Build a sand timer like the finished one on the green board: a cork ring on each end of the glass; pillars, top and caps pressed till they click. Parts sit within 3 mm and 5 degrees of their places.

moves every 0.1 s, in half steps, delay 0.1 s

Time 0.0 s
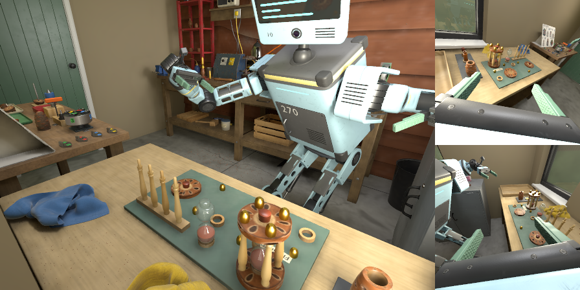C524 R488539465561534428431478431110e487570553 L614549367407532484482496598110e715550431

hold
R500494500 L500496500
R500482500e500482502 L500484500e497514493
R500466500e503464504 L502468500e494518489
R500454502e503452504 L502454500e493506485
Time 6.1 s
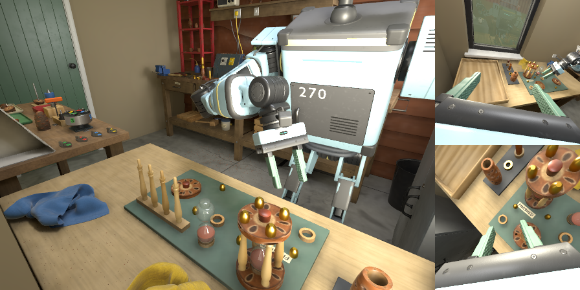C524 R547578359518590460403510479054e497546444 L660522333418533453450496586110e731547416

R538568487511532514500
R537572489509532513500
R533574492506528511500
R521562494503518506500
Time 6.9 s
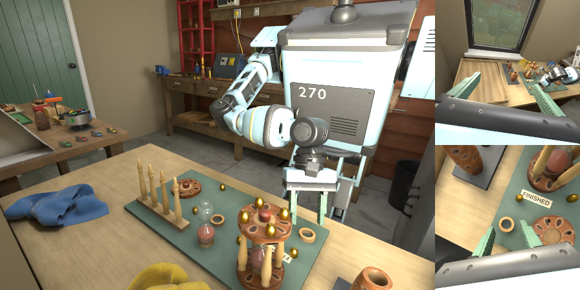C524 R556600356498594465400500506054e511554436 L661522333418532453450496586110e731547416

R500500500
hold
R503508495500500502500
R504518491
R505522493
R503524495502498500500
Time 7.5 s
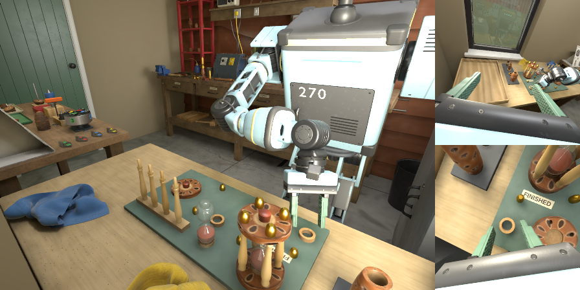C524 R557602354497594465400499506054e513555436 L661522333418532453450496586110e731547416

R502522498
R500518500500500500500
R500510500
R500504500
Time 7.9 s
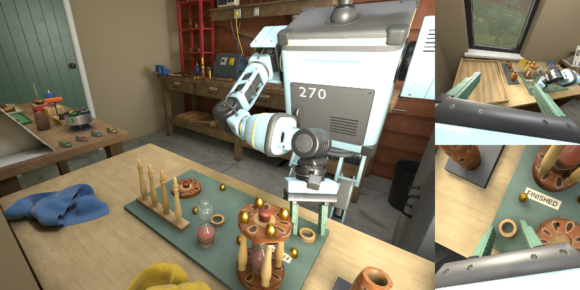C524 R557607354498594466400499505054e514556436 L661522333418532453450496586110e731547416

hold
R500500500500500500480
hold
hold
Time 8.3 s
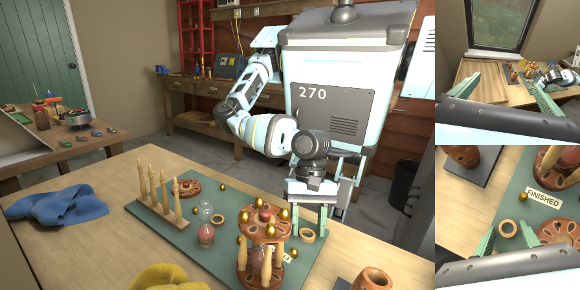C524 R557607354498594465400499505037e514556436 L661522333418532453450496586110e731547416

hold
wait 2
R498488500
R493476503500502500500
R478470512500506500500
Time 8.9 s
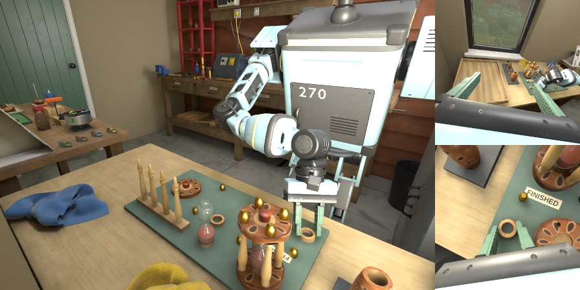C524 R557605354497594465400499506036e513555436 L661522333418532453450496586110e731547416

R460472524500510500500
R441476534500514500500
R431480542500518500500
R431490542500518500500
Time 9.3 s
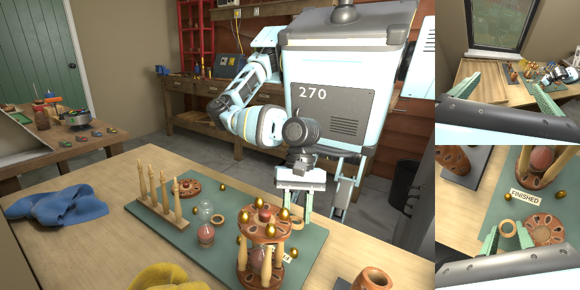C524 R547599360494594466401499514036e503554443 L661522333418532453450496586110e731548416

R438498536502514500500
R454504527502508500500
R471506518500504500500
R485506509
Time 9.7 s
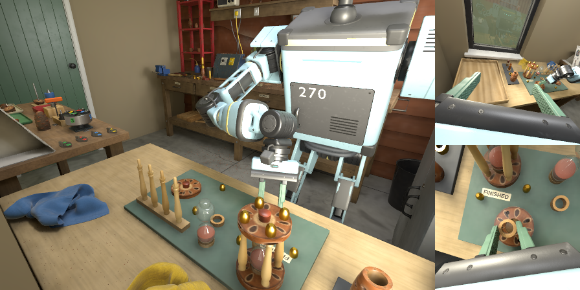C524 R535599367492594467403500523036e497554451 L660522333418532453450496586110e731548416

hold
hold
R500510498
R500518498
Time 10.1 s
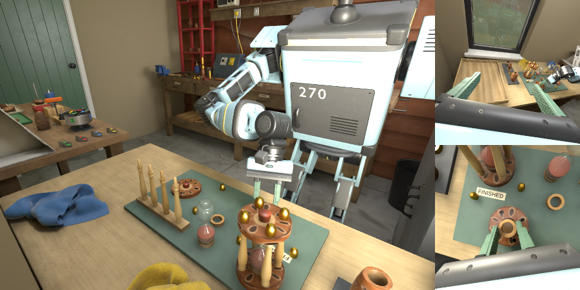C524 R534599368491594466403500524036e497554451 L661522333418532453450496586110e731547416

R500520500
R500518500
R500512500
hold
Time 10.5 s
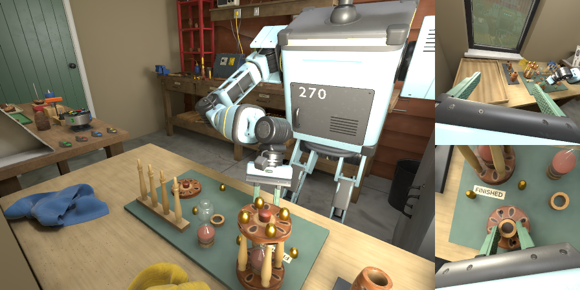C524 R534604368491594467403500524036e498556452 L661522333418532453450496586110e731547416

hold
R500500500500502500510
hold
R500500500500500500500
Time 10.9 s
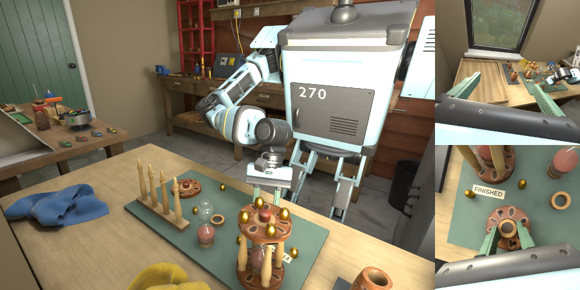C524 R534604368491594467403499524046e498556452 L660522333418532453450496586110e731547416

hold
hold
hold
R500478500
R498456498500500500494
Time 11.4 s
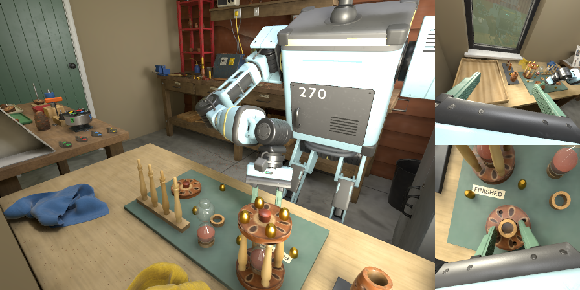C524 R534602368491594467403500524046e497555451 L660522333418532453450496586110e731547416

R480434492500502500500
R460424483500504500500
R440422475500504500500
R427430469500506500500
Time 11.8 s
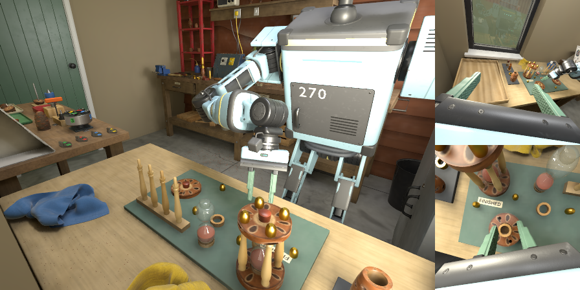C524 R526587364490594467404500526040e494548449 L661522333418532453450496586110e731547416

R416440467498506500500
R412450464498506500500
R411464462500506500500
R416476465500504500500
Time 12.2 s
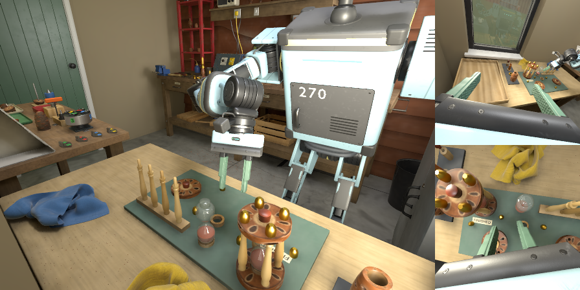C524 R507576356489594467405500531040e491539447 L660522333418532453450496586110e731547416

R434490474
R456500482498502502500
R478504490
hold
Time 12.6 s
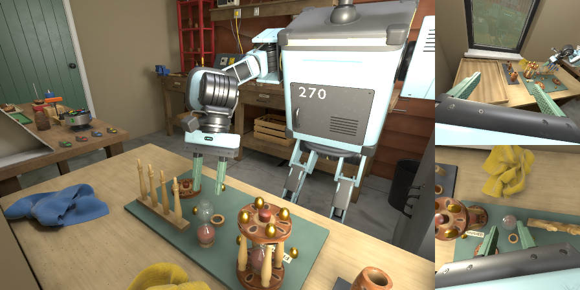C524 R496575352488594467405499532040e492536446 L660522333418532453450496586110e731547416

hold
hold
R500514498
R499528496
R499532496498500500500
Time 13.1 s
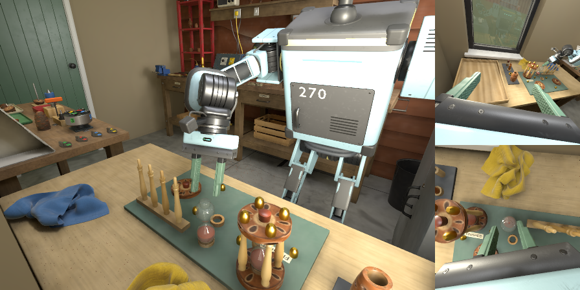C524 R496577352488593467405499532040e492538446 L661522333418532453450496586110e731547416

R500526498
R500514500
R500504500
hold
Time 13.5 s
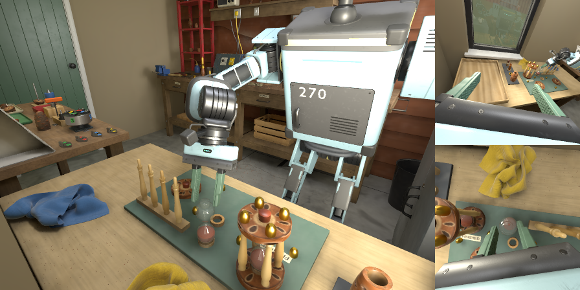C524 R496581351488593466405499532040e492539446 L660522333418532453450496586110e731547416

R500500500500500500479
hold
hold
hold
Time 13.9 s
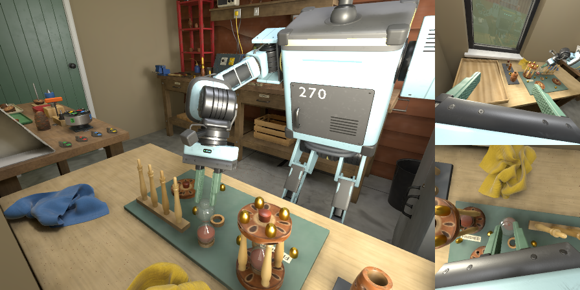C524 R496581351488593466405499532023e492539446 L660522333418532453450496586110e731547416

hold
R500500500500500500495
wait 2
R500484500
R502468502
R516462507500498500500
R534466516
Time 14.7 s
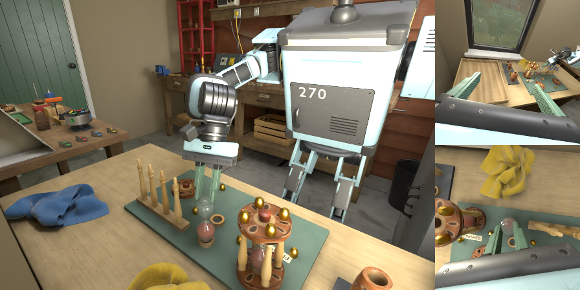C524 R497577351488593466405499532023e492537446 L660522333418532453450496586110e731547416

R560472527500496500500
R582480535500494500500
R591488540502494500500
R593494541502494500500
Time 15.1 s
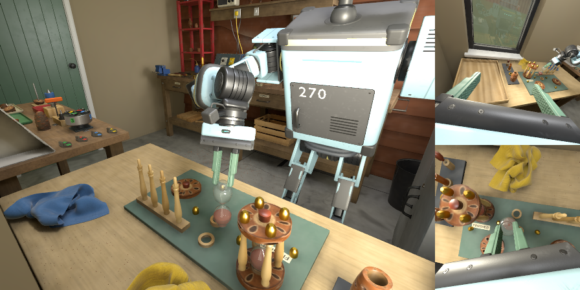C524 R511571358489593465404499529023e491538448 L660522333418532453450496586110e731547416

R593500541500492500500
R587506538
R564508528502496498500
R542508516
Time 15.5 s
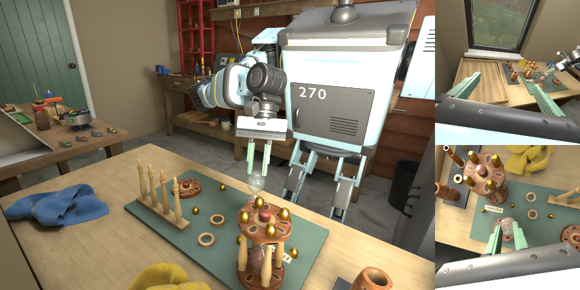C524 R530571366490593464403499525023e493542447 L661522333418532453450496586110e731547416

R520506508
hold
hold
hold
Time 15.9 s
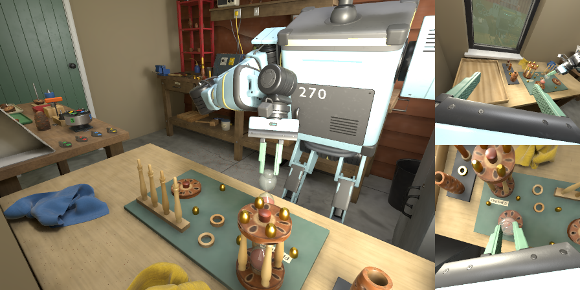C524 R534572368491593465403500524023e493542446 L660522333418532453450496586110e731547416

R500508500
R500516500
R500518500
R500516500
R500516500
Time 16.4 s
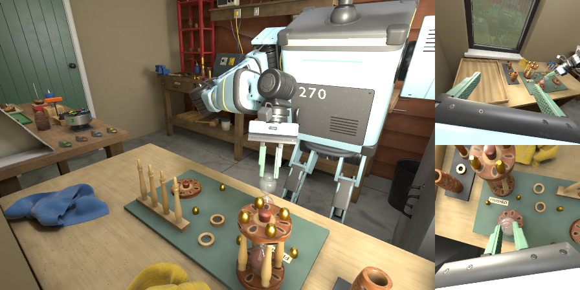C524 R534576368491593465403500524023e494544447 L660522333418532453450496586110e731547416

R500516500
hold
R500502500
hold
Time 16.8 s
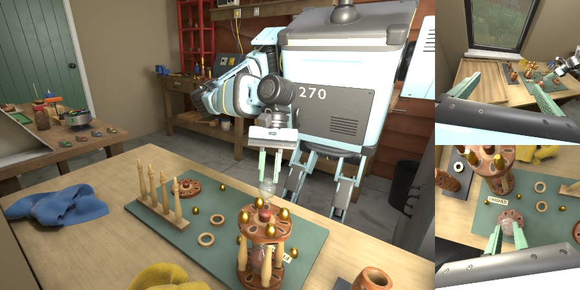C524 R534578368491593465403500524023e494545448 L661522333418532453450496586110e731547416

hold
R500502500498500500511
hold
hold
hold
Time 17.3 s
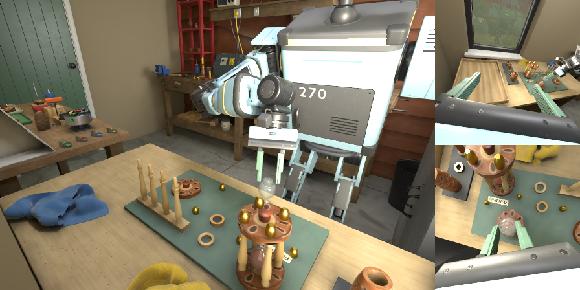C524 R534578368491593464403500524034e494545448 L660522333418532453450496586110e731547416

hold
hold
hold
R500486500
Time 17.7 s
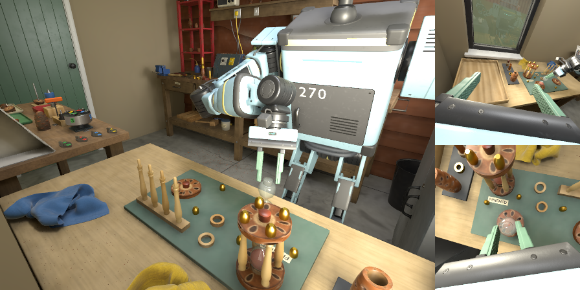C524 R534578368491593464403500524034e494545448 L661522333418532453450496586110e731547416

R498474498
R488472490
R472480481502500500520
R450494475502502500500
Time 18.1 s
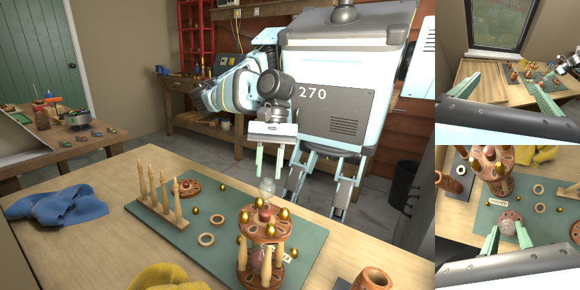C524 R532574367491593464403500524034e493542447 L661522333418532453450496586110e731547416

R434512476500504500500
R424532486500506500500
R422548499500506500500
R429562510500506500500
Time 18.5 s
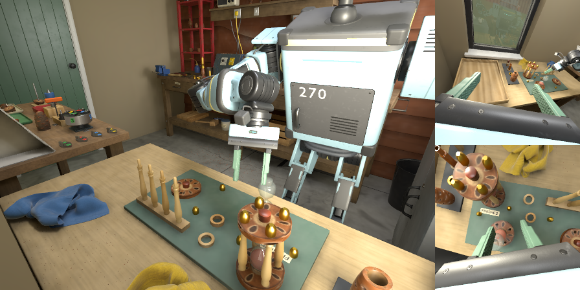C524 R517578363490593466404500527054e490543451 L661522333418532453450496586110e731547416

R438570516500506500500
R451574522
R465570521500504500500
R480556514
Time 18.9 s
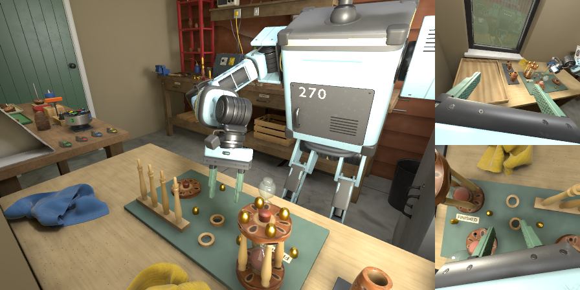C524 R505593366489594466405500531054e488549459 L660522333418532453450496586110e731547416

R491538506
R496520503
hold
hold
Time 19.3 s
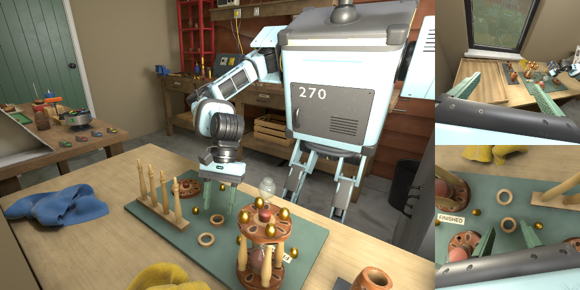C524 R503600368489594467405500531054e489551461 L661522333418532453450496586110e731547416

hold
R499514496
R499528494
R499534496
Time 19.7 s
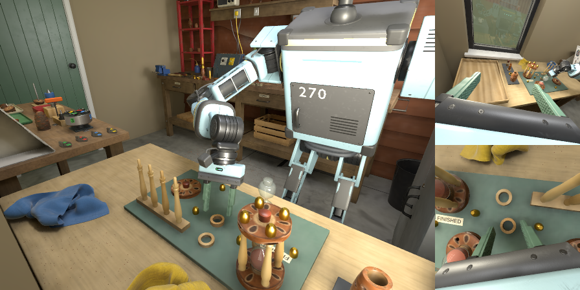C524 R503603367489594466405500532054e489552461 L661522333418532453450496586110e731547416

R500528498
R500516500
R500504500
hold
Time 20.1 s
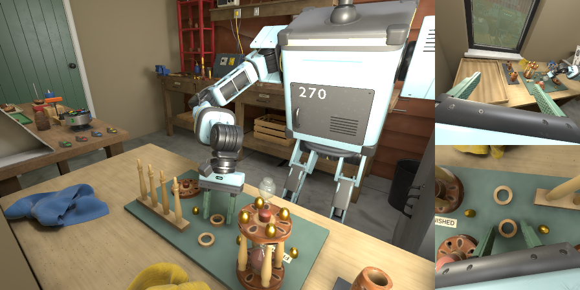C524 R503607367489594466405500531054e490554460 L661522333418532453450496586110e731547416

R500500500500500500480
hold
hold
hold
hold
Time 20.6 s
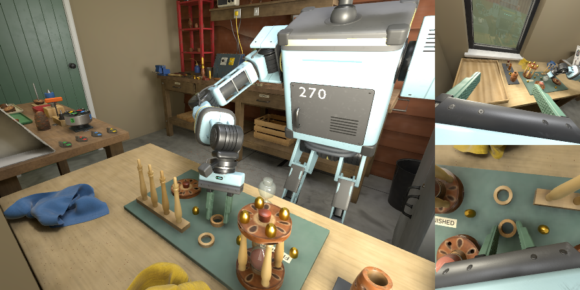C524 R503607367489594466405500531037e490554460 L661522333418532453450496586110e731547416

hold
R502480500
R504456499
R514430499500498502500
R529416503502496500500
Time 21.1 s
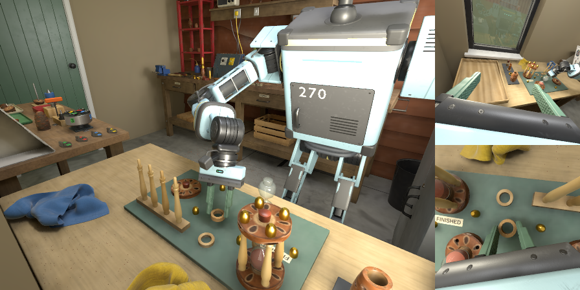C524 R504598367489593466405499531037e489550460 L660522333418532453450496586110e731547416

R541406500500494500500
R551410500500494500500
R562416503502494500500
R572426503502494500500
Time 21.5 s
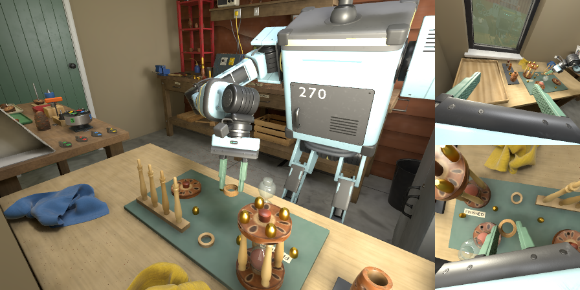C524 R515579367490594466404499527037e488543454 L660522333418532453450496586110e731547416

R580448501500494500500
R580470501
R564490502500498500500
R545502502
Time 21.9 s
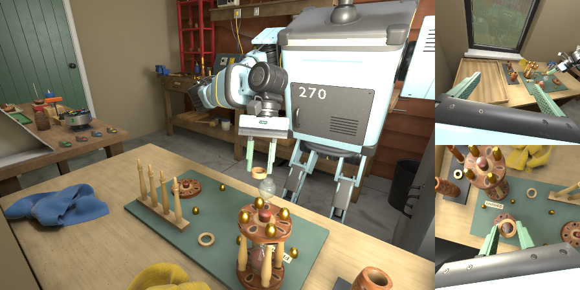C524 R531571368491593466403499524037e493541447 L661522333418532453450496586110e731547416

R523506502
hold
hold
hold
R500508500
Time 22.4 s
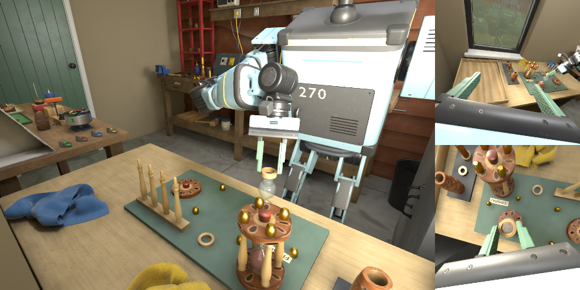C524 R534571368491593466403499524037e494542446 L660522333418532453450496586110e731547416

R500516500
R498520500
R498518498
R500516498
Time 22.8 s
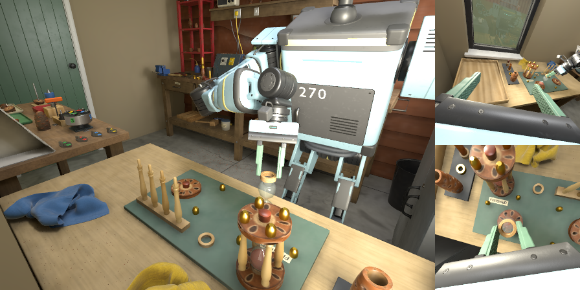C524 R534575368491594466403499524037e494544447 L660522333418532453450496586110e731547416

R500514500
R500508500
hold
hold
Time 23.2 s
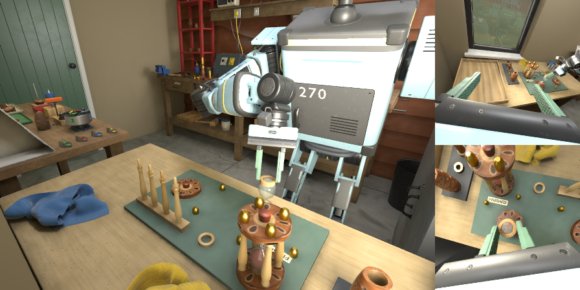C524 R534577368491593466403499524037e494545447 L661522333418532453450496586110e731547416

R500500500500500500509
hold
hold
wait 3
R502484500
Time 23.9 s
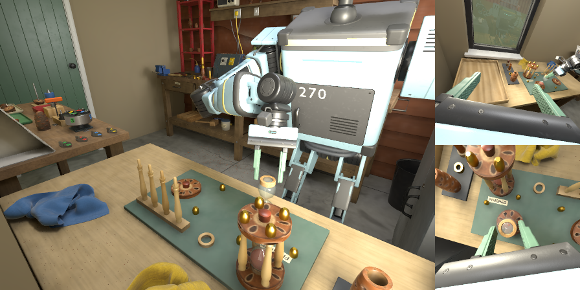C524 R534577368491593466403499524046e494545447 L661522333418532453450496586110e731547416

R498468500
R475456499500502500500
R446454496500506500480
R422458495500508500500
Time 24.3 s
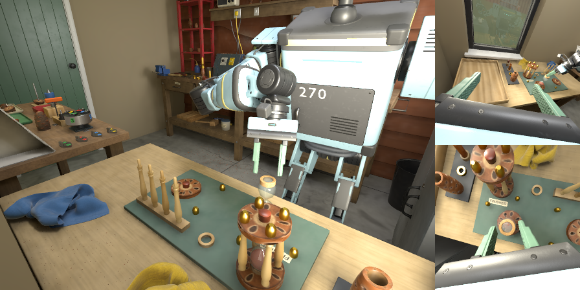C524 R530570368490593466403499525045e492540447 L661522333418532453450496586110e731547416

R403466494500512500500
R395480494500514500500
R395492494500514500500
R395504494498514500500
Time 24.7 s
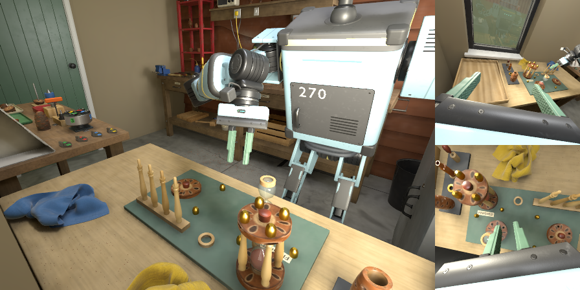C524 R509564366488594467406499534026e486536453 L660522333418532453450496586110e731547416

R393514494498514500500
R399520495500512500500
R409522495500510500500
R430518495498508502500
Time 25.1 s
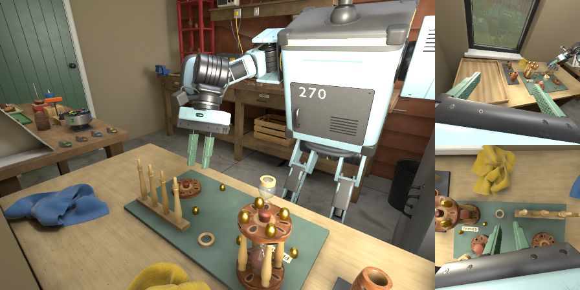C524 R487567365485594468409500542026e484535457 L660522333418532453450496586110e731547416

R453514497
R477506498
hold
R500500500500500500500
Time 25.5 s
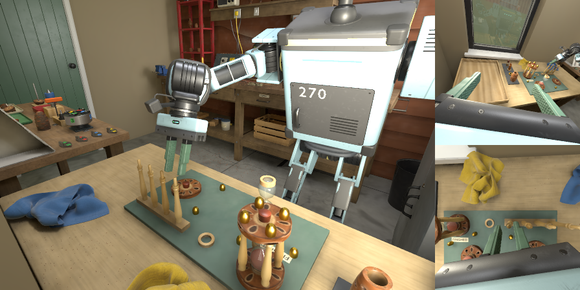C524 R478569364483593468411499545026e484535457 L660522333418532453450496586110e731547416

hold
R500502500
R500516498
R499530494
R499534494
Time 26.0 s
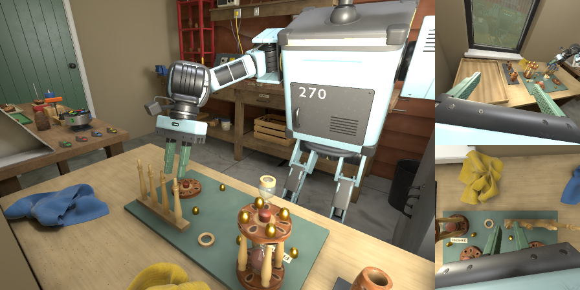C524 R478573364483593468411499545026e484536457 L661522333418532453450496586110e731547416

R500528498
R500516500
hold
hold
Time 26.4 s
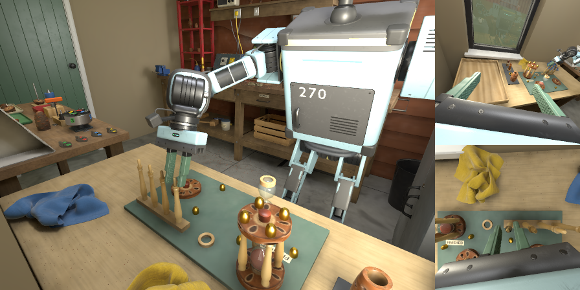C524 R478577363483593468411499545026e485538457 L661522333418532453450496586110e731547416

R500500500500500500474
hold
hold
hold
hold
